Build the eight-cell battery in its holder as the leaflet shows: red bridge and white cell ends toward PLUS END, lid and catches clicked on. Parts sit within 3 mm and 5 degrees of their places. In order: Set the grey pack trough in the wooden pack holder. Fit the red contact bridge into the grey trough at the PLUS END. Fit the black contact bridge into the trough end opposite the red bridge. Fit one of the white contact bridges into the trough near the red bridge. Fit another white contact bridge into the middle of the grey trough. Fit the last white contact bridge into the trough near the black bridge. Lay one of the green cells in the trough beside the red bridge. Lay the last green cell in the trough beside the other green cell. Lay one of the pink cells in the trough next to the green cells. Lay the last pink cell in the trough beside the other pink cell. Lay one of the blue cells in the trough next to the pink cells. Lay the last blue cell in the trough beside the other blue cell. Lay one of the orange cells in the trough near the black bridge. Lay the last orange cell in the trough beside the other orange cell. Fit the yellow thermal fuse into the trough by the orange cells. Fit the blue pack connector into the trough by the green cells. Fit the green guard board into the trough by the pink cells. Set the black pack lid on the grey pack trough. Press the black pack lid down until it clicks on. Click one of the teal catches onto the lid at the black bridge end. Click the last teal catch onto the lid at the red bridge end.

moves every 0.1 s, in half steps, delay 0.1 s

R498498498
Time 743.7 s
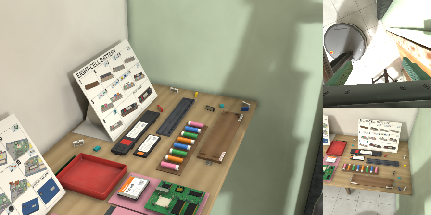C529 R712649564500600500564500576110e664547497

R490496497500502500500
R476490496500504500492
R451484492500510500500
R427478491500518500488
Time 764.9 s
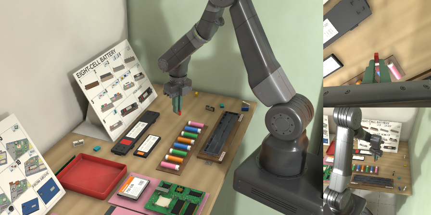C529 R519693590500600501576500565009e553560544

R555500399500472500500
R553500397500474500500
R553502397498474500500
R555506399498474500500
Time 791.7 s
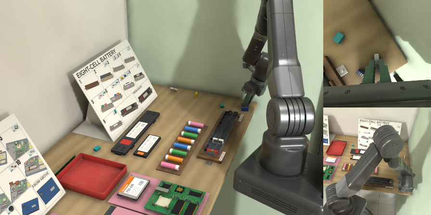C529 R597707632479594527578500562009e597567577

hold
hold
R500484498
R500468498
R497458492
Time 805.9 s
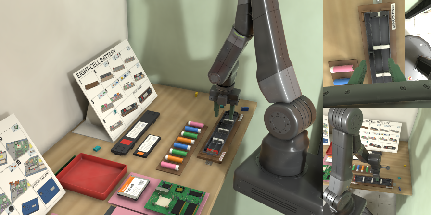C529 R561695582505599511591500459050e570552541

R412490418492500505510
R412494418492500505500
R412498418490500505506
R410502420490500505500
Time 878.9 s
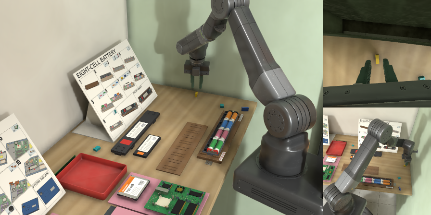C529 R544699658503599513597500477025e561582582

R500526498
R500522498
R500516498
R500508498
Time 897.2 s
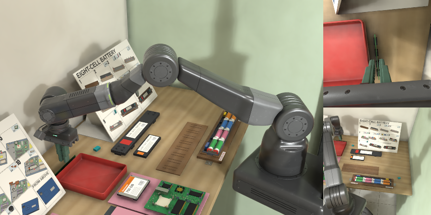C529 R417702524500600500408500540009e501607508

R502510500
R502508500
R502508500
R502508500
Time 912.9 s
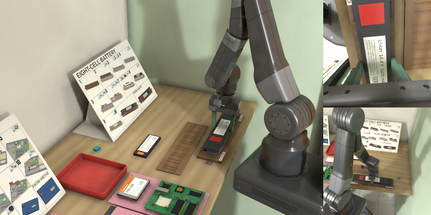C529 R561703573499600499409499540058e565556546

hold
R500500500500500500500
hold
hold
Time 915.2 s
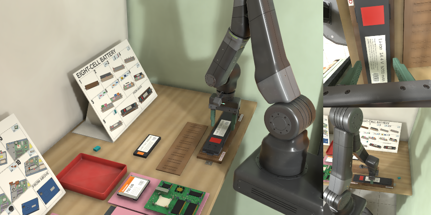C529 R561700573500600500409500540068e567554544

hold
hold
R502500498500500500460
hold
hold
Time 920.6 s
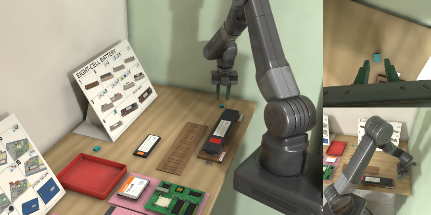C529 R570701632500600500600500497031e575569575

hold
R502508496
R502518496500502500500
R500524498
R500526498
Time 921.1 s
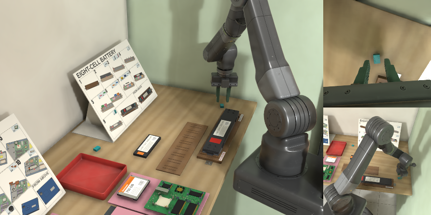C529 R570704631500600500600500496031e574570576

R500522498
R500516498
R500506498
hold
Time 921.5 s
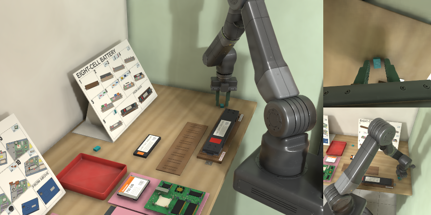C529 R570709632500600500600500496031e573574579

R502498498500500500476
hold
R500500498
hold
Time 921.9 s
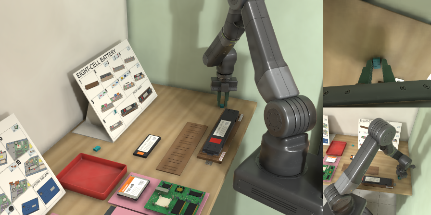C529 R570709632500600500600500496015e573574579

hold
hold
R500484496
R500470496
R501456494
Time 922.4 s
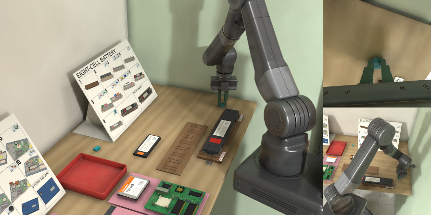C529 R570707632500600500600500496015e573573579

R503452490500494500500
R506458477500476500500
R507468463500456500500
R509476449500436500500
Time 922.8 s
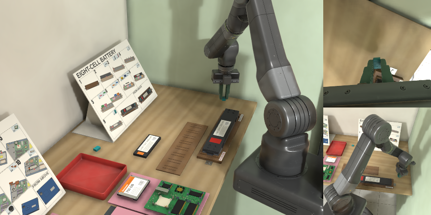C529 R571698628500600500600500509015e575567572

R511482441500422500500
R513488439500416500500
R512494437500416500500
R511500439500422500500
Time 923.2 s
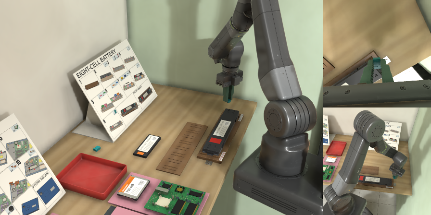C529 R573695616500600500577500564015e578561564

R509504445500432500500
R509510461500454500500
R506514475500476500500
R501510488500490500500
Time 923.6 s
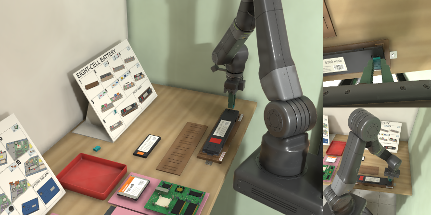C529 R575696605500600500543500590015e578558559

hold
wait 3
R502500498
R502504500
R502508500
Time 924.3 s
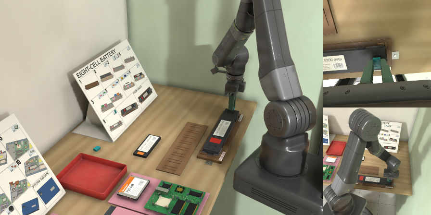C529 R575697605500600500540500591015e578558559

R500510500
R500510498
R500510498
R500508498
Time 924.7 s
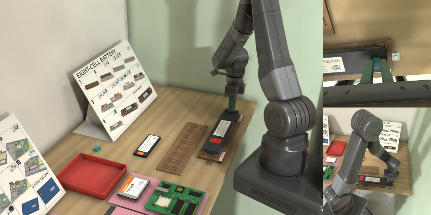C529 R575700605500600500541500591015e577559561

hold
R500498498
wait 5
R502500498500500500514
R502500498500500500508
hold
hold
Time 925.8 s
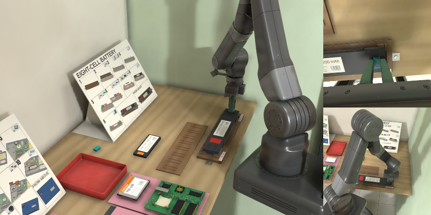C529 R575700605500600500541500591015e577560562

hold
hold
R500492498
R498480498
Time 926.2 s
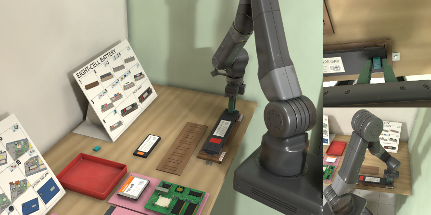C529 R575700605500600500541500591023e577560562

R487472489
R465470471500498500500
R442474453500490500500
R422480441500476500500
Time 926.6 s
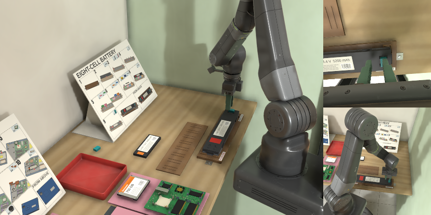C529 R570694601500600500539500592023e577556556

R412484434500462500500
R408488434500454500500
R410490436500450502505
R410492438498448502500
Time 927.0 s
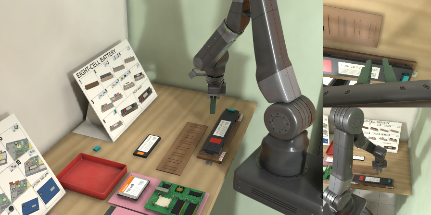C529 R550691587501600500510499599023e570554544

R408494440498448500503
R407496444500446500500
R409496446500444502500
R407496446498446502500
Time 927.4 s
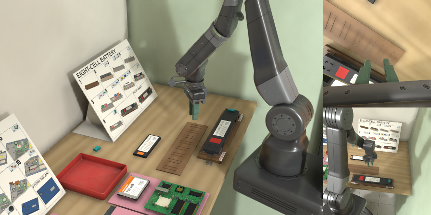C529 R530690574501600501470500595026e562554535

R405496448498448502500
R401496451500448502500
R401498451500450500504
R397500453498454500500
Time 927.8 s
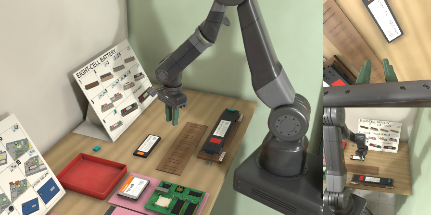C529 R509689563500600501435499576026e553556529

R392500456498462502505
R388500458500474502500
R384502460500484500500
R381504467
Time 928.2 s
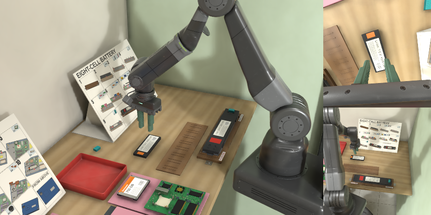C529 R484690553500600501418500557031e541562524

R377508475
R376512483498500502504
R383518494
R394526509500500502497
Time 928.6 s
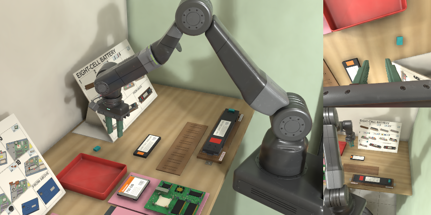C529 R456692548501600500417501556035e525574521

R417534517
R453536516
R483528512500502502507
R497512506
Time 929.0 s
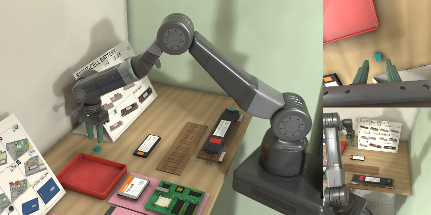C529 R441700551501600500417501556032e513589523

R500502502500500502500
hold
hold
hold
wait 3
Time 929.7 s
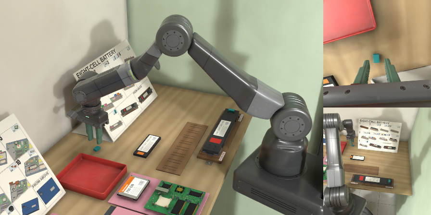C529 R440701551500600500417500556032e512590523

R506498501
R506498503
hold
hold
hold
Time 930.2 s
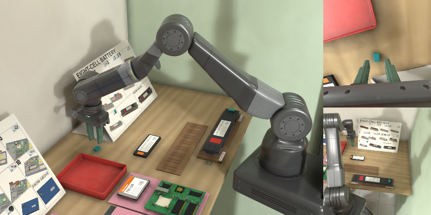C529 R441701552500600500417500556032e512590523

R504508500
R504518498
R504526498
R502528500
R502524502
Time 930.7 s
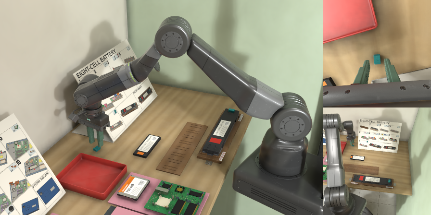C529 R441705551500600500417500556032e511592523

R502516500
R502506500
R502500500
R502498500500500500476
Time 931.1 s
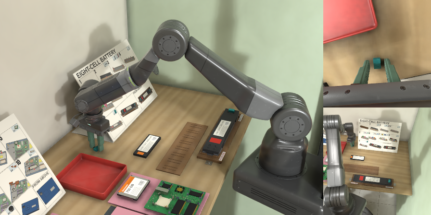C529 R441709551500600500417500556032e509594524

hold
hold
hold
hold
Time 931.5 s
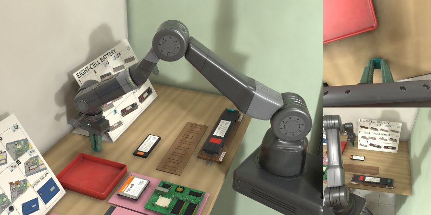C529 R441709551500600500417500556015e509594524

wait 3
R504484502
R504468502
R506450497
R513438493
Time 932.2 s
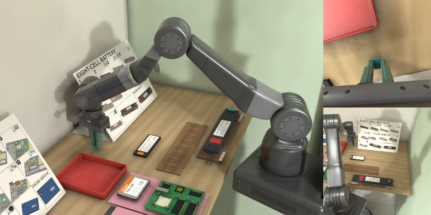C529 R441704551500600500417500556015e511592524

R543434484
R578442475
R604456473
R618474475500502498500
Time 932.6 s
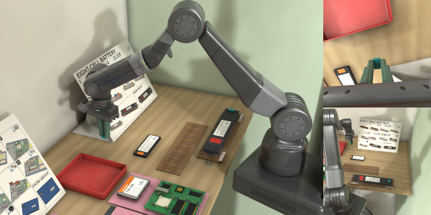C529 R453691547499600500417499556015e520579521

R621486481498514498500
R617492483498530500500
R613494488500542500500
R612496490500548498500
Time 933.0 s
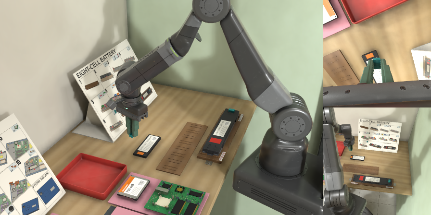C529 R479689543499600500427500569015e536564518

R608500492500552498500
R604502495500554498500
R602502497500556500500
R602502497500558500500
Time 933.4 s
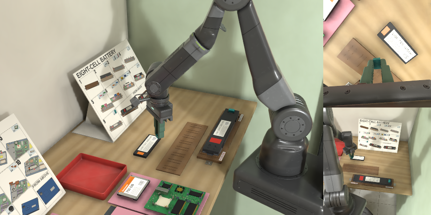C529 R502689541500600500460500592015e549556517

R602504497500558500500
R602508497500558498500
R602510499500556498500
R602512501500554500500
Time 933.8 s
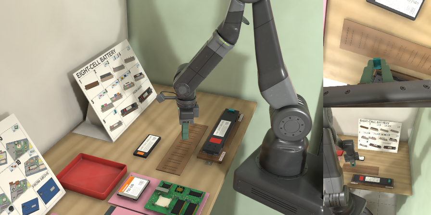C529 R525691541500600500504500600015e561551517

R597516501500548500500
R584520500500540500500
R558522501500526498500
R532522501500512498500
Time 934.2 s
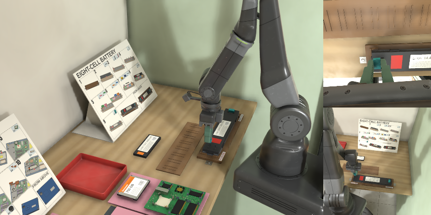C529 R545695541499600500538500593015e567549518

R512516501
hold
hold
hold
hold
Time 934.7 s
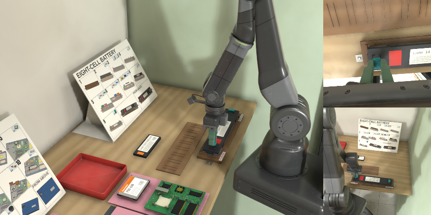C529 R547697541500600500540500592015e563550520

hold
R500500500
R498502500
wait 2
R502498500
R502500500
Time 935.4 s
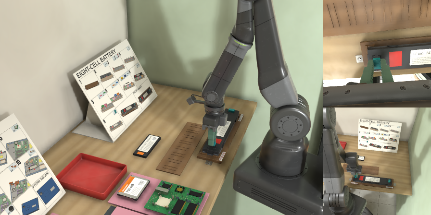C529 R546697541500600500540500592015e563550520

R502504500
R502508500
R502510500
R502510500
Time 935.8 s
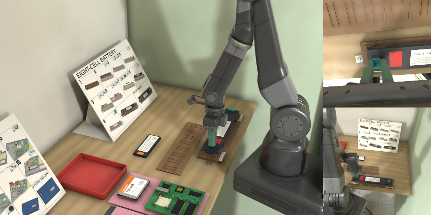C529 R547698541500600500540500592015e561551520

R502510500
R502510500
R500500500
hold
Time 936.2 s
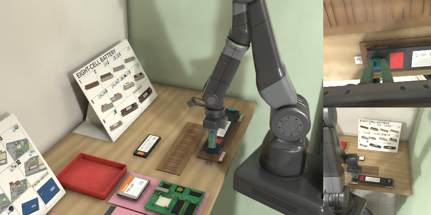C529 R547700541500600500540500592015e558552521

hold
R502498500
hold
hold
